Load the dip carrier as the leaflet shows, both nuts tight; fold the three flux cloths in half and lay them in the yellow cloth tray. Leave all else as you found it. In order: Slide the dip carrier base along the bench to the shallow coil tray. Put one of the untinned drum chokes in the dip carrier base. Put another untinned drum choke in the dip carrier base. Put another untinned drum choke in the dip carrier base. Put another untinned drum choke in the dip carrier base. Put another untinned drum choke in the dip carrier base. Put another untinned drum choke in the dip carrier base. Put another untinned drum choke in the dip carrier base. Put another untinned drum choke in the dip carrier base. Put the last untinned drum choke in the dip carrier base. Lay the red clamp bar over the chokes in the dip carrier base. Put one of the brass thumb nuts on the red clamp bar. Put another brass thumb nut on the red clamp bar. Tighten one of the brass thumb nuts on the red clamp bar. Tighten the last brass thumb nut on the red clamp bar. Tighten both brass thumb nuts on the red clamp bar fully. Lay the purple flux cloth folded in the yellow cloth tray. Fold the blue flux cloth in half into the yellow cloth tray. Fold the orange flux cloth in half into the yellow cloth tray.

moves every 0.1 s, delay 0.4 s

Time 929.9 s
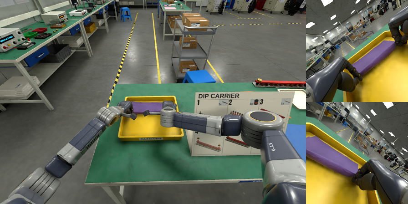C543 R518644384506595530513469594000t513550622i522544623m500556624r490543556l478542551e578579309 L466644383516595528483530406000t513453619i522458623m505440623r490457556l478458551e410613279 E500543

R501499507 L500498506
R500499506 L500498504
R500499505 L499499503
hold
R501499501
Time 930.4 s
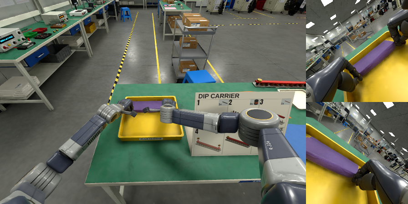C543 R517643389506595530513469594000t513550622i522544623m500556624r490543556l478542551e576578310 L466644387516595528483530406000t513453619i522458623m505440623r490457556l478458551e411612282 E500543

hold
hold
R501499499t507527484 Lt506480490i495512494
Rt505516491i499497498m505490495r500499502l500499501 Lt505489495i499501499m501507497r500501502l500501501
Rt503492500i502512502m505502499r500499503l501499503 Lt503509503i502486503m501497501r500501503l501502506
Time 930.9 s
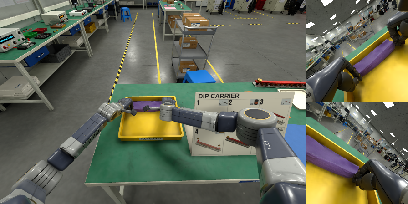C543 R517643391506595530513469594000t513550622i522544623m500556624r490543556l478542551e575578310 L466643388516595528483530406000t513453619i522458623m505440623r490457556l478458551e411611283 E500543

Rt502477503i502520502m505512501r500498508l501498507 Lt502522505i502477503m501491502r500502508l501502505
Rt501472503i502520502m503513501r500499505l501498506 Lt502525505i502476502m501490502r500501505
Rt503470504i502516502m502511501 Li500483501l500500502
Rt500489501i500510501m501504501r500500502l500500502 Lt501507501m500497501r500500502l500500502
Rt500498500l500500502 Lt500501500
Rt500503500i499504500m500499500r500500502 Lm500501500r500500502l500500502
Rt500502500r500500502 Lr500500502
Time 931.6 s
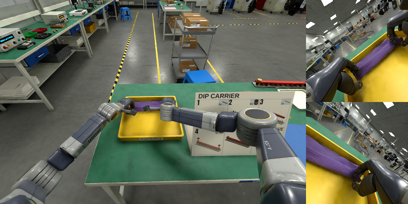C543 R518643391506595530513469594022t515529624i524563625m506569625r490541563l479539558e575578310 L466643388516595528484530406025t515473624i524435626m506431625r490459563l479461556e411611283 E500543

hold
Ll501500501
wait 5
R500495498 L500495498
R500490496 L500490496
R501485494 L500485494
R501482491e506488501 L500482492
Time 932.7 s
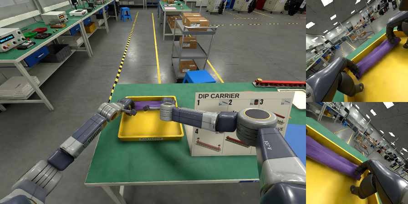C543 R517643391506595530513469594032t515523624i524570625m507571625r490541566l478539560e575578310 L466643388516595528484530406031t515477624i523431626m506430625r490459566l479461560e411611283 E500543

R500481483 L499481485
R500482476 L499482478e491502489
R501483473 L498483474e491503486
R501483473 L498483474e493504486
R501483473 L498484474e494504487
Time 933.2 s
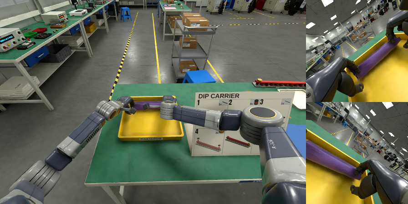C543 R517638389506595530513469594032t515523624i524570625m507571625r490541566l478539560e577575310 L466638386516595528484530406031t515477624i523431626m506430625r490459566l479461560e410610283 E500543

R501484473 L498484475500500500500e494504488
R501486476 L499486478
R501488480 L499488482
R500491485 L499491486
R500494490 L499494490
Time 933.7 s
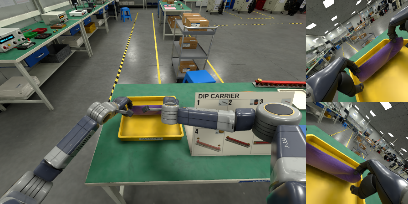C543 R518628375506595531513469594032t515523624i524570625m507571625r490541566l478539560e584570308 L465628373516595528484531406031t515477624i524431626m506430625r490459566l479461560e406613275 E500543

R500497495 L500497495
L500498498
hold
hold
hold
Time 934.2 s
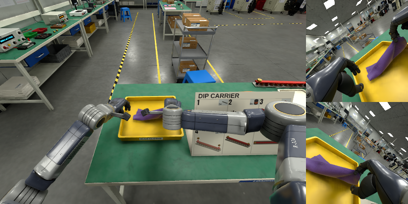C543 R518622366506595530513469594032t515523624i524570625m507571625r490541566l478539560e587568307 L464623365516595528484531406031t515477624i523431626m506430625r490459566l479461560e404614271 E500543

Lt500504501i500494501m499504498
Lt500514502i498483502m499517486
Lt500526501i496472500m499523470
Lt500530498i492472497m500519460
Lt500522496i494481496m501510467
hold
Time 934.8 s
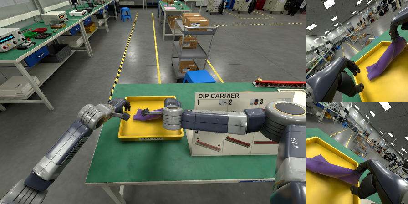C543 R518622365506595530513469594032t515523624i524570625m507571625r490541566l478539560e587568307 L464622364516595528484531406034t515479625i523427626m506433624r490459566l479461560e404614271 E500543

Lm500502493
Li499499500m500500496
hold
hold
hold
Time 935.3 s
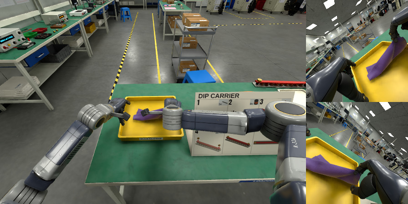C543 R518622365506595530513469594032t515523624i524570625m507571625r490541566l478539560e587568307 L464622364516595528484531406070t515511623i516395624m506457578r490459566l479461560e404614271 E500543

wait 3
L501501500499501500500t500486502i500513502
L502502500497502500500t500482502i500518502
L502503502496503500500t500484501i500516501
L503505503494505501500t500488500i500511500
L504506503492506501500t500488500i500511500
L504507504492506501500t500493500i500511500
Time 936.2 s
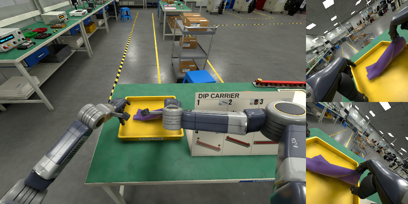C543 R518622365506595530513469594032t515523624i524570625m507571625r490541566l478539560e587568307 L464623365516595527483529406061t515505624i515402625m506457575r490459566l479461560e404614271 E500543

L504508504491507500500t501490499m500500499r500500499l500500499
L504508504491507500500t500499500i500502500r500501500l500501500
L505507505491507501500t500498500i500502500
L505508505491507501500t500495500i500509499l501500500e502485519
L505508503493505501500t501482497i502521496m500500497r500500497l500499498
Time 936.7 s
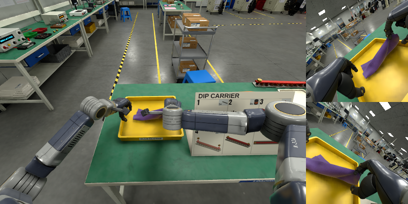C543 R518622365506595530513469594032t515523624i524570625m507571625r490541566l478539560e587568307 L466627366517598512473516405032t515486624i515422626m506457575r490459566l479461560e403609278 E500543

L505508502496503500500t500497500i500503500m500500501r500499500l500499500
L505508501498502500500t500504501i500492501r500500501l500500501
L505508500i499487502
L505509500
L505509500t500502500
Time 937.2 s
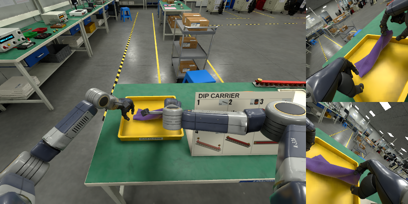C543 R518622365506595530513469594032t515523624i524570625m507571625r490541566l478539560e587568307 L469631368516599494462501408011t515473623i516437624m506457572r490460565l479461558e403602286 E500543

L505507500
L504505500
L503504499
L502503499
hold
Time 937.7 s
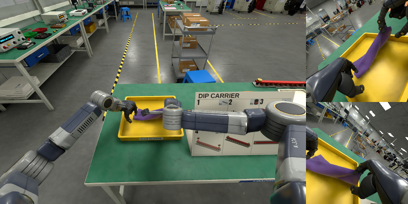C543 R518622365506595530513469594032t515523624i524570625m507571625r490541566l478539560e587568307 L471636369516598493461500408025t515481625i515425626m506457575r490460566l479461560e406603287 E500543

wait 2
Rt500505500i500496500m500495500 L500500499
L500502499
R500500500t500505500i500495500m500495500 L500503499
R500500501t500504500i500495500m500495500 L500504499
R500500502t500504500i500495500m500495500 L499506499
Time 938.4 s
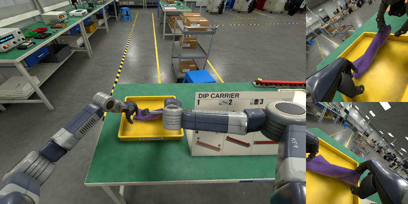C543 R518622365506595530513469594032t515523624i524570625m507571625r490541566l478539560e587568307 L472638369516598493461500408026t515482625i515425626m506457575r490460566l479461560e407604287 E500543

R500501502t500504500i500495500m500495500 L499507499
R499501501t500504500i500495500m500494500 L500506499
R499501501501499499500t500504500i500495500m500494500 L500506499
R500500502t500504500i500495500m500494500 L500506499
R501500501500500500500t500505500i500495500m500494500 L500505499
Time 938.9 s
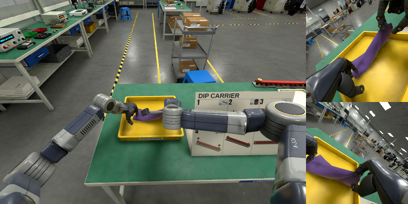C543 R518622366506595530513469594017t515530624i524562625m507563626r490541566l478539560e587568307 L472640369516598493461500408026t515482625i515425626m506457575r490460566l479461560e407605287 E500543

R500500500t500505500i500495500m500494500 L500503499
R500500500t499505500i500495500m500494500 L500502499
Rt499505500i500495499m500494499
Rt500507500i500495499
Rt500509499m499496498 Li499500500
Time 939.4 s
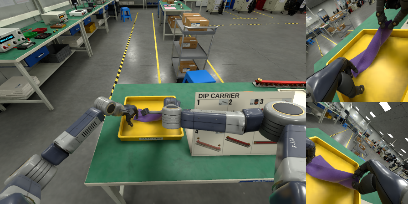C543 R517623367506595531512469594003t516536624i524555626m507554626r490541566l478539560e586569307 L472644369516598493461500408026t515482625i515425626m506457575r490460566l479461560e408606286 E500543

Rt501517494i498494498m498489495r500500499l501500499
Rt503531485i495487494m497482489r500500497l501500497
Rt505541476i493483491m496476485
Rt505541477r500500497l501500497
Ri494486493r500500497l501500497
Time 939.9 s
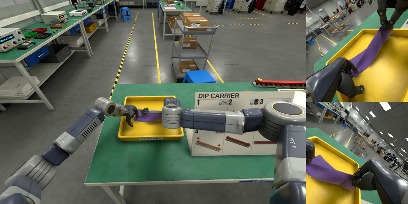C543 R517623368506595531512469594000t516539626i524548625m507552628r490541566l478539560e586569307 L472645369516598493461500408026t515482625i515425626m506457575r490460566l479461560e408606286 E500543

hold
Rr500500497l500500498
Rl500500498
Rr500501497l500500498 L500501499
Rl500501498
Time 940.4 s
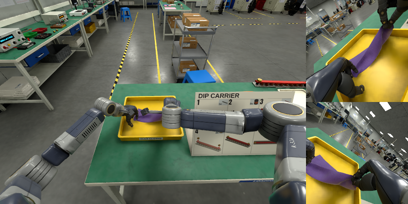C543 R517623368506595531512469594000t515540625i524545624m507552627r490540562l479539556e586569307 L472645369516598493461500408026t515482625i515425626m506457575r490460566l479461560e408606286 E500543

Rr500501498 L500502499
Rr500501498l500501499 Li500501500
Rl500501499 Li500501499
Rr499501499 L500502499
Rr499501499l500501499
hold
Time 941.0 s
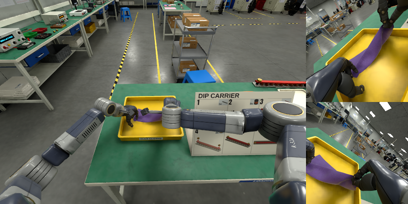C543 R517623368506595531512469594000t515540625i523545624m507552627r490541557l479540552e586569307 L472645369516598493461500408026t515482625i515425626m506457575r490460566l479461560e408607285 E500543

hold
Rr500501500 L500499499i500500501
L500496500
L500493501500499501500
L500493502
L501495504
L500498505
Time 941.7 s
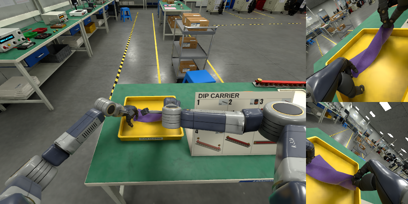C543 R517623368506595531512469594000t515540625i523545624m507552627r490543556l478542551e586569307 L472645369516598493461500408026t515482625i515425625m506457575r490460566l479461560e408607285 E500543

L500502504
L500505502
L501506501
L501506501
hold
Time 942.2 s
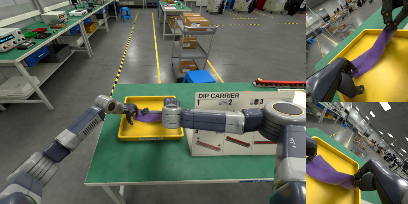C543 R517623368506595531512469594000t515540625i523545624m507552627r490543556l478542551e586569307 L472643372515599493461500408026t515482625i515425625m506457575r490460566l479461560e409605287 E500543

hold
L499503499499500500500i500498500
hold
L500503498i499497501
L500503498i499497501
hold
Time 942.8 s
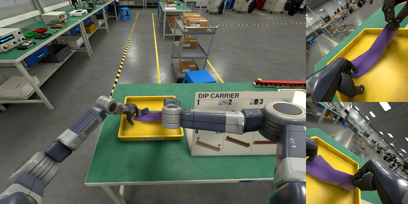C543 R517623368506595531512469594000t515540625i523545624m507552627r490543556l478542551e586569307 L472645373516599494461501408025t515482625i515427625m506457575r490460566l479461560e409606288 E500543

Li499497500
Li499496500
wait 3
Lt500495500i500502501
L500502499t500494500i500504500
Li500505500
L500503498t500495500i500506500
Lt500495500
Lt500495500i500506500
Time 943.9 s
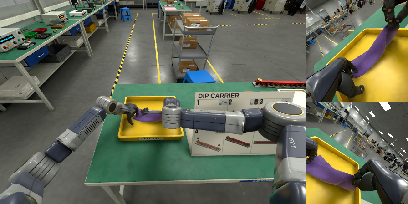C543 R517623368506595531512469594000t515540625i523545624m507552627r490543556l478542551e586569307 L472645373516599494461501408025t515481625i515426625m506457575r490460566l479461560e409606288 E500543

Lt500495500i500507500
Lt500495500i500507500
L500503498t500496500i501507500
Lt500495500i501508500
Lt500495500i501507500
